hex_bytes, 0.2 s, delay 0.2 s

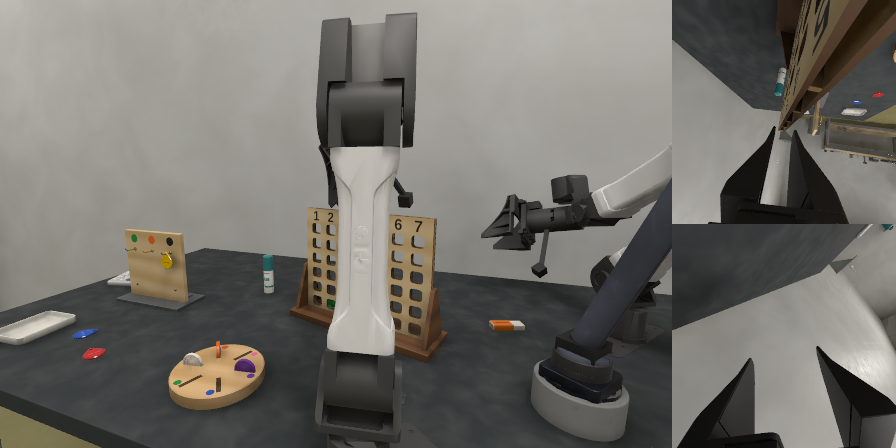R 403 189 846, -70 22 68, -68 -50 -54, 75. L 2 68 671, -60 65 46, -60 1 -80, 21. Camera 317, 0 17 99, 100 0 0

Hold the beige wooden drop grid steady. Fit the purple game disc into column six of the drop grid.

86087A81D75788276D0007DF8197ED83D84D87BB85
